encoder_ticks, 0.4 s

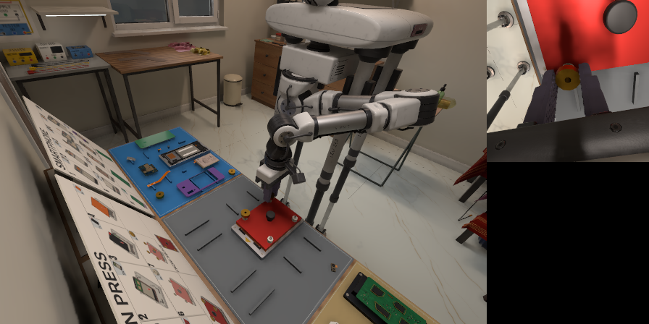R joints -99 107 86 136 75 81 -129, 525 163 61, -1 0 -100, 100 5 -1, 25. Torso joints 525. Base. Camera 940 442 556, -57 -55 -61, -73 68 7
917,3262,3023,3596,2902,2975,580,25,525,0,0,2048

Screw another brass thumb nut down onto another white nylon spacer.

924,3202,3001,3595,2928,3035,1164,19,526,0,0,2048
